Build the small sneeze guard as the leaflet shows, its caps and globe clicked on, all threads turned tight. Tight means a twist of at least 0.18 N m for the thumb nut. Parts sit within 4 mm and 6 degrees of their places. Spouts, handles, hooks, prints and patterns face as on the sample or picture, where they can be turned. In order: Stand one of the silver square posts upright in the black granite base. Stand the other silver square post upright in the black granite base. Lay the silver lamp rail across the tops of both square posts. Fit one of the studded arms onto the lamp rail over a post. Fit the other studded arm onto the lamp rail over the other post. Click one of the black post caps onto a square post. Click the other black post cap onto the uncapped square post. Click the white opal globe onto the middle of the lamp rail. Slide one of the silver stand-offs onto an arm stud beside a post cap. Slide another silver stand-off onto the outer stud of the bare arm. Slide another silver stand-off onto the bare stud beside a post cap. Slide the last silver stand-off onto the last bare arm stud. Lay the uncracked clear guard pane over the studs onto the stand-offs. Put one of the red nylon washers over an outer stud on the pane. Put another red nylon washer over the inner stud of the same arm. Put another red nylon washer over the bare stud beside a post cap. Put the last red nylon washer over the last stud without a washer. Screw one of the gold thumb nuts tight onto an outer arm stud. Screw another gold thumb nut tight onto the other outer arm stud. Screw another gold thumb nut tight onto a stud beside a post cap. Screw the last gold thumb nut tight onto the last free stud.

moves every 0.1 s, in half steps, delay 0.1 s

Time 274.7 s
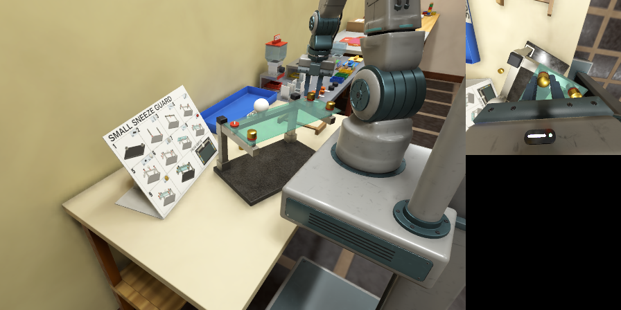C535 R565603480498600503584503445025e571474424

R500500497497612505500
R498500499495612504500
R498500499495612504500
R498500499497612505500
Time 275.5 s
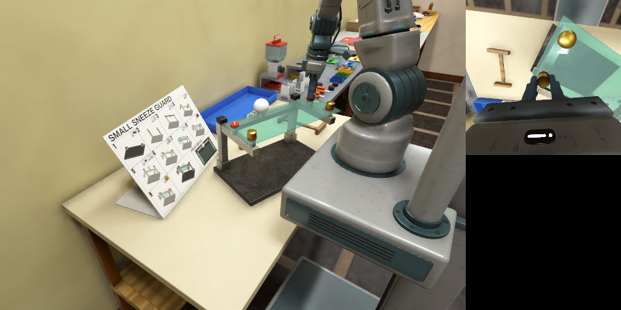C535 R565603480498600503443501418025e562475423

R498500499498568503500
R498500499499528502500
hold
hold
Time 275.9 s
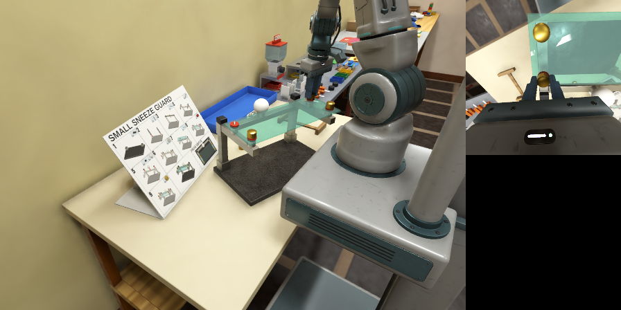C535 R565603480498600503421500439025e559475423

R498500499499498502510
R498500499499498502509
R500500500500492500500
R502500501501456498500
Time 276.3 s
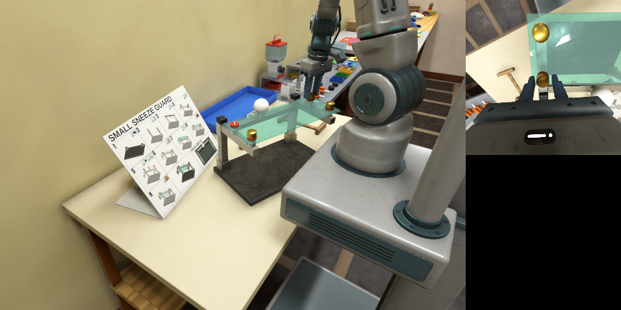C535 R565603480498600502422500437034e560475423

R502498501502414497500
R502498501502392497500
R500500500502388497500
R500500500504388498500
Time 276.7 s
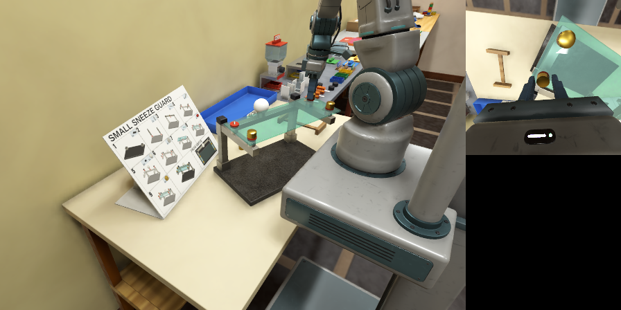C535 R565603480498600502469501405034e562475423

R500500500504388498500e530496502
R500500500502388497500
R500500500503388495500
R500500500503388495500
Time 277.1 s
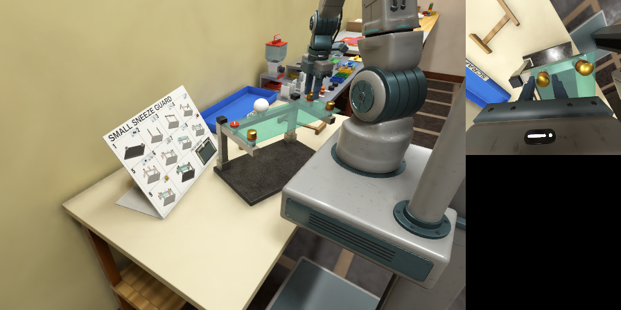C535 R565603480498600502555503417034e569474424

R500498500502388497500
R500500500502388497500
R500500500502388497500
R501500498502386497500
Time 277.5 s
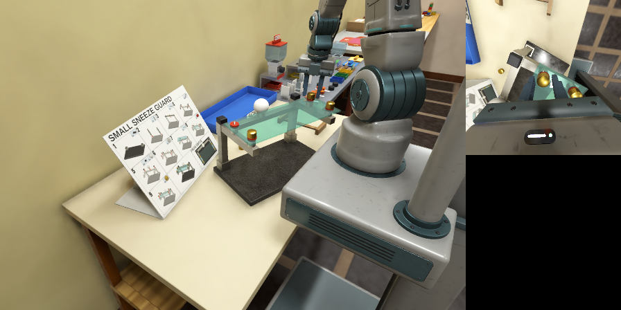C535 R565603480498600502596503472034e572474424

R500500500502386497500
R500500500502388497500e528500505
R500500500502388497500
R502500501502388497500
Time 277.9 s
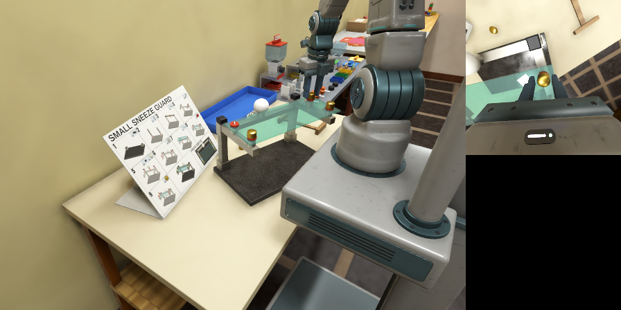C535 R565603480498600502581501558034e578474425

R500500500502388497500
R500500500504388498500
R501500498504388498500
R501500498503388495500
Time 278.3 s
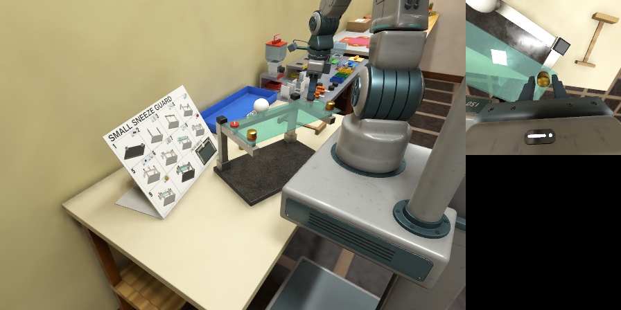C535 R565603480497600502515498599034e583475426

R500500500503388495500
R500500500502388497500
R500500500502388497500
R500500500502388497500e535508505
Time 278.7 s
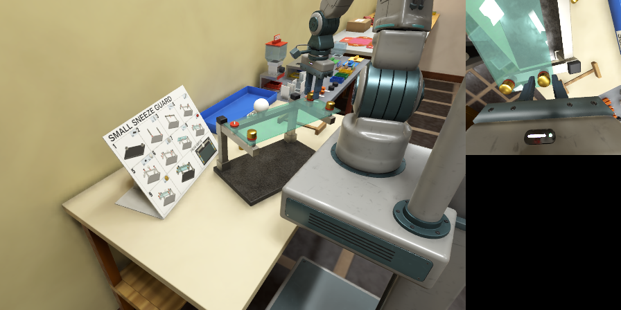C535 R565603480498600502440497580034e588475427

R500500500502396497500
R502500501501432498500
R500500500
hold
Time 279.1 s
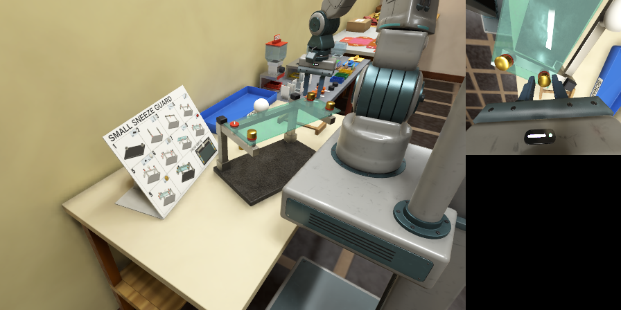C535 R565603480498600502409497541034e592477428

R500500500500500500466
hold
hold
hold
R500500500500508500500
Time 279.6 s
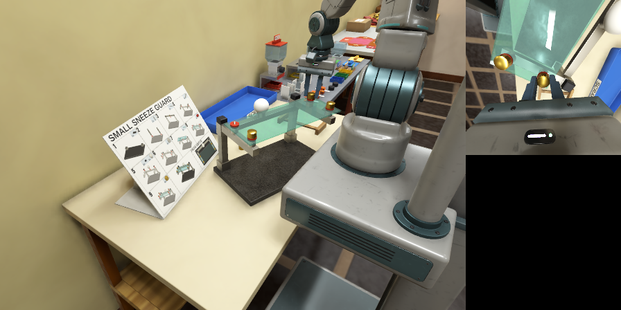C535 R565603480498600502409497540025e592477428

R500500500499546502500
R500500500498586503500
R500500500498608503500
R500500500498612503500
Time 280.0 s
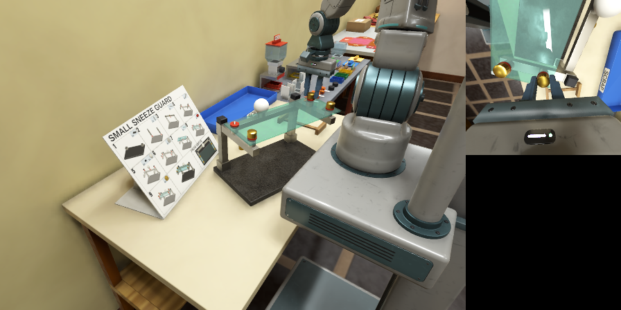C535 R565603480497600502432497573025e588476427

R501500498498612503500
R501500498498612503500
R501500498496612502500
R501500498496612502500
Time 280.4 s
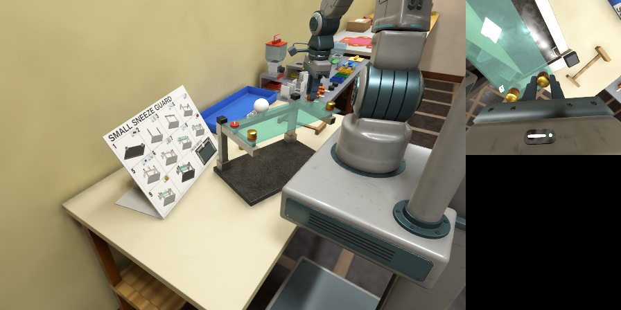C535 R565603480497600503495497600025e584475426

R501500498496612502500
R501500498496612502500
R501500498496612502500
R501500498496612502500
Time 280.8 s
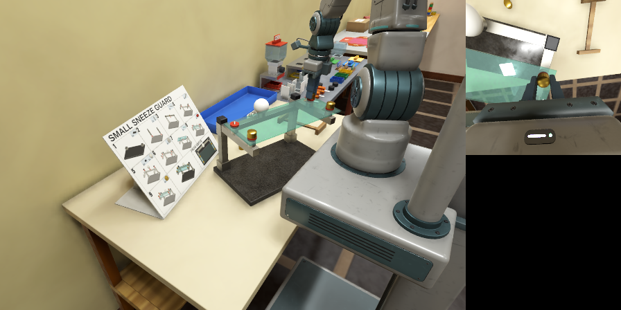C535 R565603480497600503575500566025e578474425

R501500498496612502500
R501500498495612504500
R500500497495612504500
R500500497495612504500
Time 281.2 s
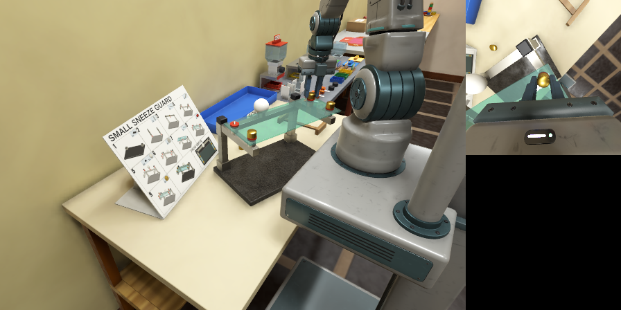C535 R565603480497600503600503503025e574474425

R500500497495612504500
R500500497495612504500e484502501
R500500497495614504500
R500500497494614505500
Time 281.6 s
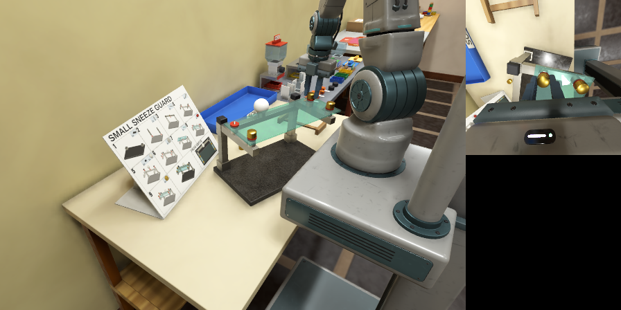C535 R565603480498600504572504430025e570474424

R498500499494612505500
R498500499494612505500
R498500499495612504500
R498500499495612504500
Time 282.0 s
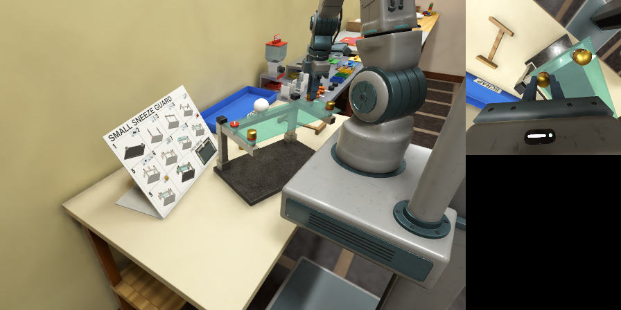C535 R566603480498600503499503400025e565474424

R498500499494612505500
R498500499497604505500
R498500499497568505500
R498500499498528503500
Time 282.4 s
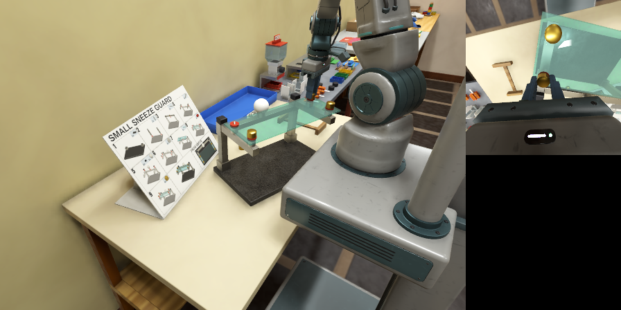C535 R565603480498600503424501435025e559475423

hold
hold
R498500499499500502510
R498500499499500502509
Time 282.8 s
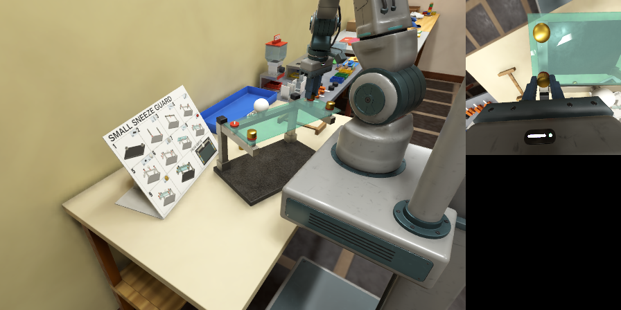C535 R565603480498600503421501439028e559475423

R500500500499492502500
R500500500500454500500
R500500500501414498500
R502498501502392497500
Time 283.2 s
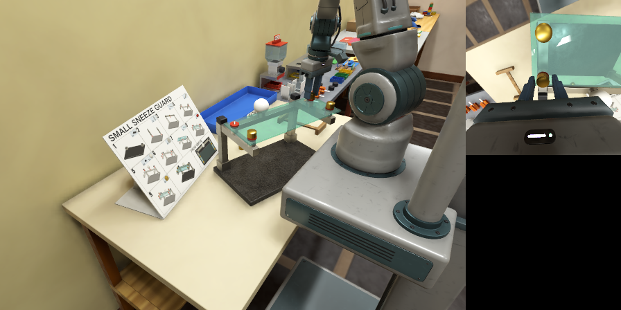C535 R565603480498600503429500430034e560475423

R502498501502388497500
R500500500502388497500e530496502
R500500500504388498500
R500500500504388498500
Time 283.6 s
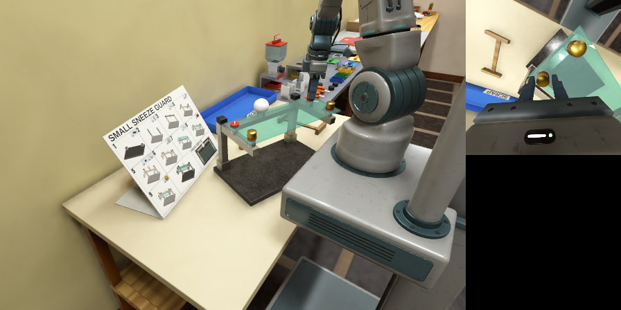C535 R565603480498600502509502400034e567474424

R500500500503388495500
R500500500503388495500
R500500500502388497500
R500500500502388497500
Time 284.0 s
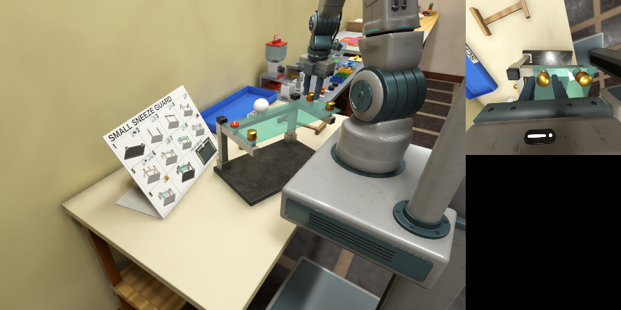C535 R565603480498600503577503437034e571474424

R500500500502388497500
R500500500502388497500
R500500500502388497500
R500500500502388497500e527500504
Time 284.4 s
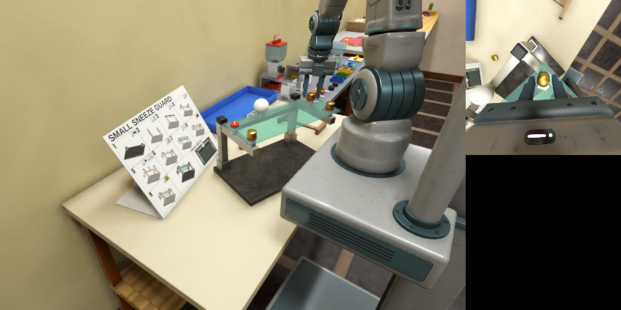C535 R565603480498600502599502511034e575474425

R500500500502388497500
R500500500504388498500
R500500500504388498500
R501500498503388495500
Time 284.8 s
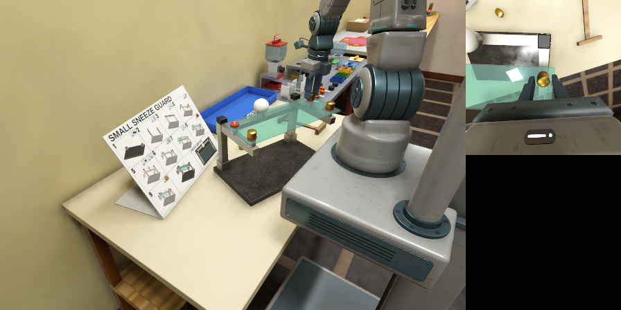C535 R565603480497600502561500579034e580475426

R501500498503388495500
R500500500502388497500
R500500500502388497500
R500500500502388497500e533506506
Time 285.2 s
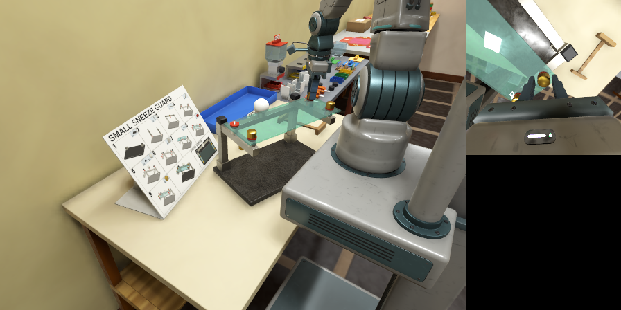C535 R565603480498600502496498600034e583475426

R500500500502388497500
R502500501502388497500
R500500500502394497500
R498500499501432498500
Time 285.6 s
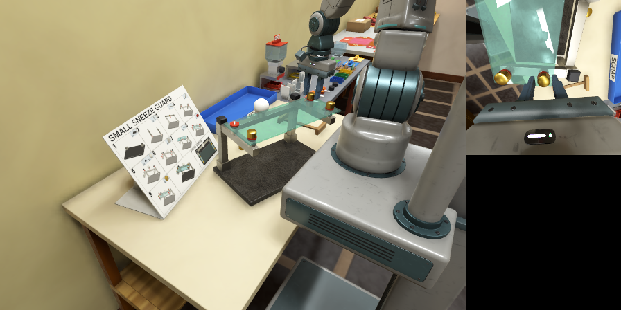C535 R565603480498600502419497559034e591476428

hold
R500500500502496501500
R500500500502500501466
R500500500500500500500
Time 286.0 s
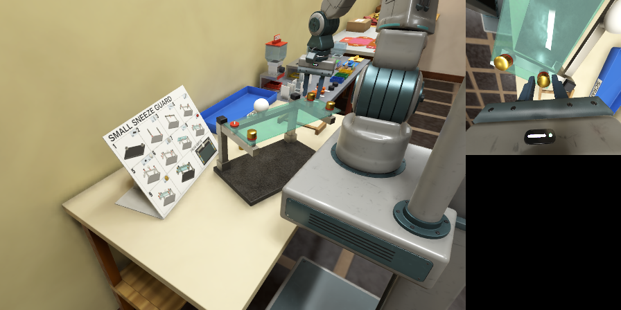C535 R565603480497600503409496541032e592477427

hold
hold
R501500498500508500500
R501500498499544502500
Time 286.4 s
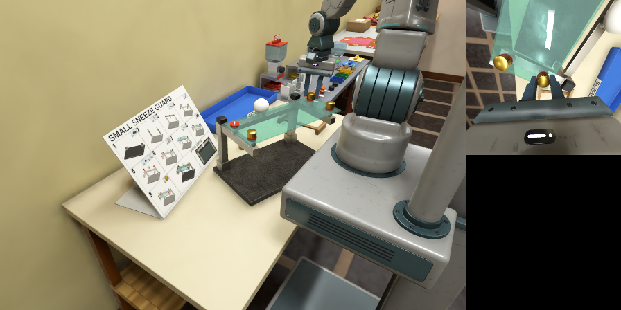C535 R565603480497600503409496541026e592477427

R501500498496586502500
R500500500496608502500
R500500500496612502500
R501500498496612502500
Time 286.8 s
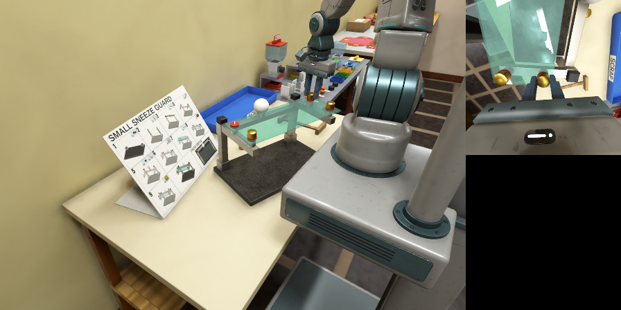C535 R565603480497600503447496585026e587475427

R501500498496612502500
R501500498496612502500
R501500498496612502500
R501500498495612504500
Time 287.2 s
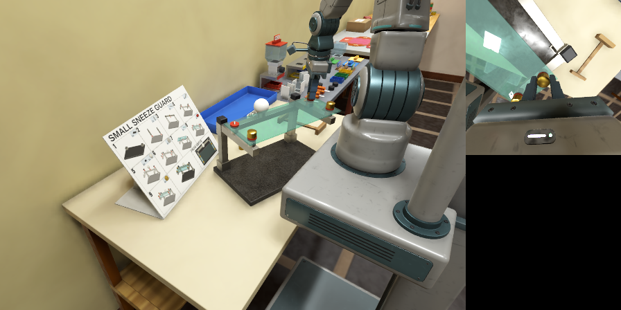C535 R565603480497600503524498597026e581475426

R501500498495612504500
R501500498495612504500
R501500498495612504500
R501500498495612504500
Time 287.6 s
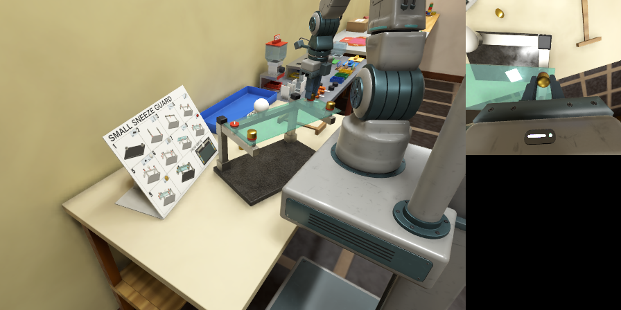C535 R565603480497600503586501550026e576474425

R500500497495612504500
R500500497495612504500
R500500497495612504500e487500501
R500500497495614504500
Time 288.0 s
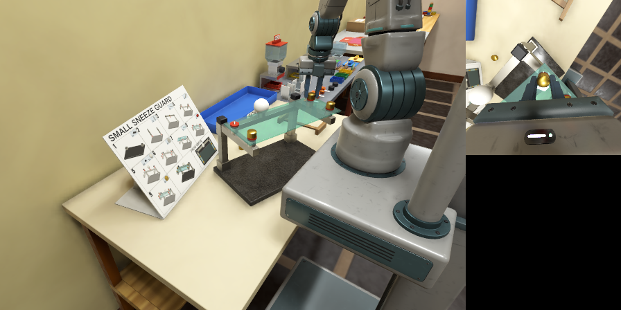C535 R565603480498600503598503483026e572474425

R500500497497614505500
R498500499497616505500
R498500499497618505500
R500500500497618505500
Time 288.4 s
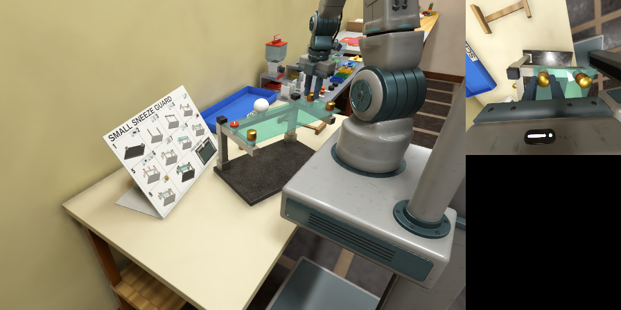C535 R565603480498600503550504413026e568474424

R500500500497620505500
R500500500497620505500
R500500500497622505500
R500500500495620504500
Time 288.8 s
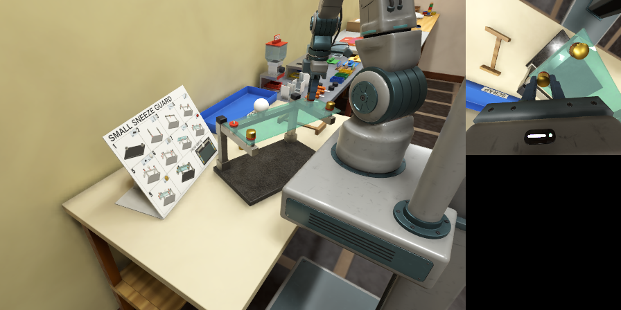C535 R565603480497600503473502404027e563475424

R500500500495612504500
R499500502499574502500
R499500502500536500500
hold
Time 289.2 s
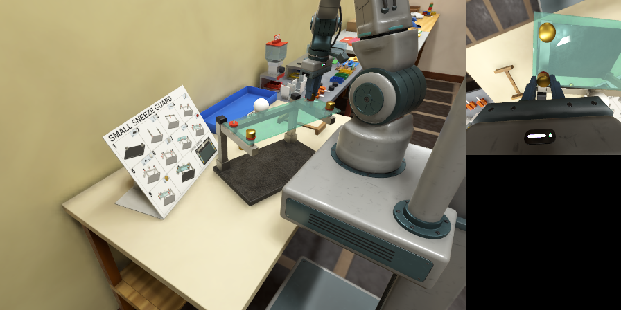C535 R565603479497600503423500436026e559475423

hold
R499500502500506500516
hold
hold
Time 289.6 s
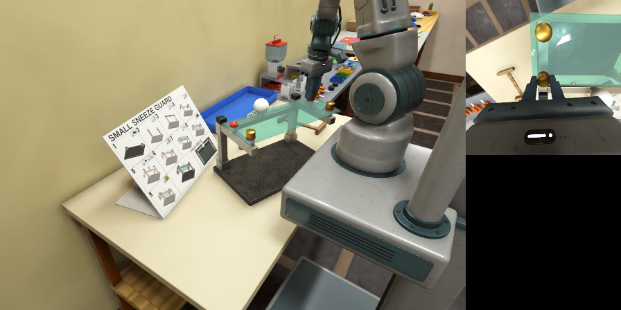C535 R565603480498600503422500438042e559475423

hold
hold
hold
R496474499500496500500
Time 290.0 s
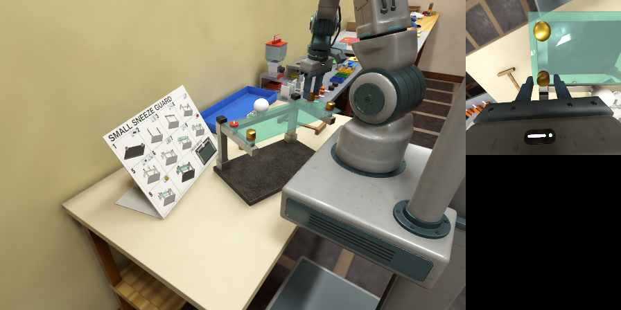C535 R565603480498600503421500439042e559475423

R489448502500488500500
R468440507500472500500
R448454515500458497500
R432482521500446497500
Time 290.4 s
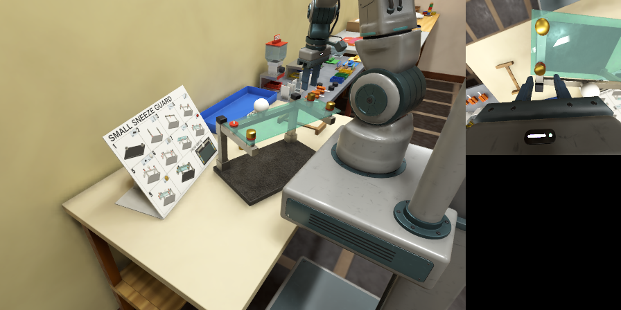C535 R561594481497600503430500429042e561473417

R422506521500440497500
R419526521501438498500
R418536523501436498500
R418542523501436498500
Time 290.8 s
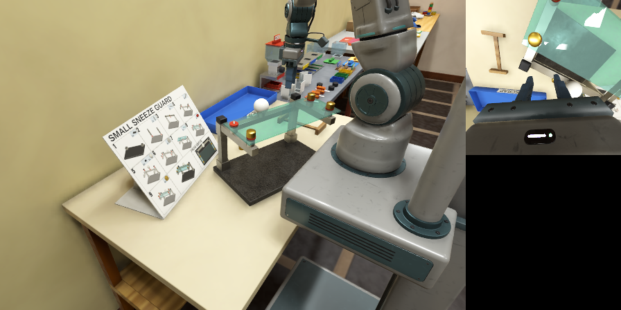C535 R543597486499600502471501404042e554476422

R417546525501438498500e466532549
R417546525500438500500
R420546524500438500500
R418546523500438500500
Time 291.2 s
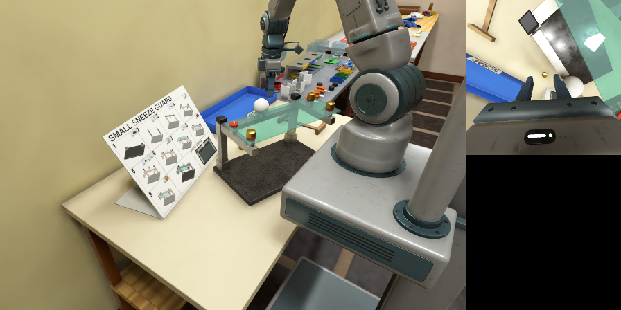C535 R528605490499600501510501401042e548481430

R418548523501438498500
R418548523501438498500
R419548521500438500500
R423548519500440500500
